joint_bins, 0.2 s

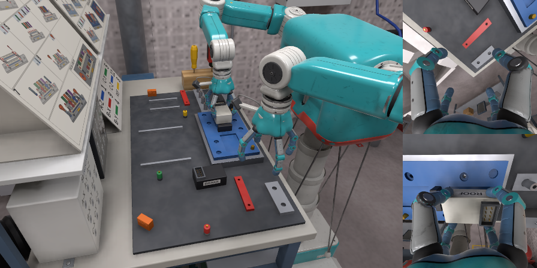R joints 94 40 -84 112 -84 76 45, 372 -68 92, -2 4 -100, -71 -70 -2, 76, tips 0 -45 123, 44 0 123, 0 44 123, -44 0 123. L joints 99 86 -83 123 -70 86 -34, 369 309 199, 1 0 -100, 0 -100 0, 100, tips 0 57 123, 57 0 123, 0 -57 123, -57 0 123. Torso joints 458. Base. Camera 625 780 636, -17 -79 -60, -98 21 1

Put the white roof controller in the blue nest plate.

127 130 127 134 120 124 131 123 128 128 128 128 128 128 129 128 128 128 128 128 128 128 128 128 128 128 128 202 128 128 128 128 128 128 128 128 128 128 128 128 128 128 128 128
